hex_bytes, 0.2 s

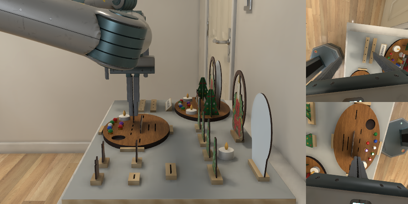R -63 282 1010, -1 100 0, -100 -1 2, 3. L -98 207 1227, 0 100 0, 97 0 24, 128. Camera 343, 0 24 97, 100 2 0

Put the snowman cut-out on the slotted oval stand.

7F881981E800800800FFF800800800800800800008
